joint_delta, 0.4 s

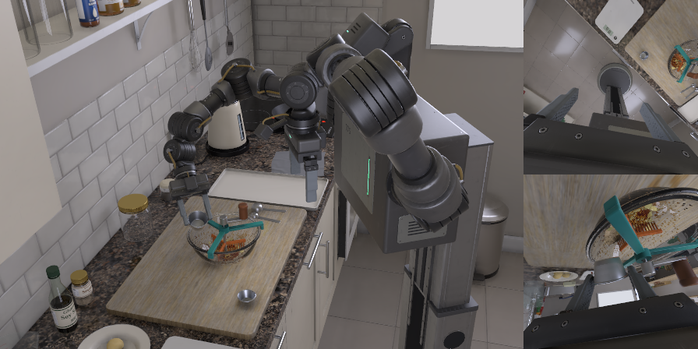R joints 94 55 -115 94 -41 39 -141, 504 -278 150, -11 71 -70, -99 -15 0, 59. L joints 146 26 -90 132 -68 53 -153, 303 137 464, 0 0 -100, 0 -100 0, 110. Torso joints 876. Base. Camera 578 1158 1063, -16 -86 -48, -98 21 -5

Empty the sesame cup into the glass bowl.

R418601564442606623543491 L500499499499499500499500
